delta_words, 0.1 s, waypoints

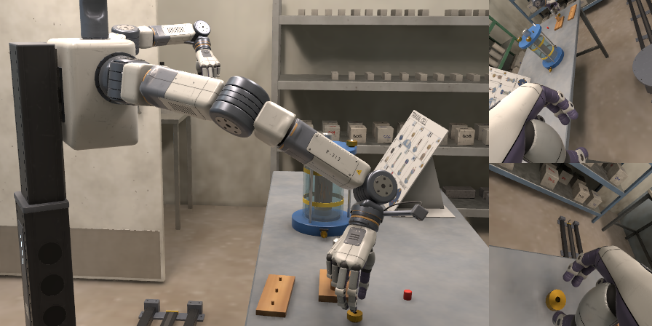R 218 529 1107, 0 100 0, -57 0 -82, 42, tips 15 18 124, 24 75 125, 7 76 125, -10 40 66, -21 39 60. L -147 245 2276, 0 100 0, -37 0 93, 39, tips 15 -20 125, 23 -73 125, 7 -74 125, -10 -40 66, -21 -39 59. Base. Camera 577, 0 23 97, 100 0 0

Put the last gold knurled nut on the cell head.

R down 30 tipaway 0 close 11t500505500i500493500m500493500r500500499l500500499 L left 1 tipaway 0 close 1t500500500i500500500m499500500r500499499l500500499
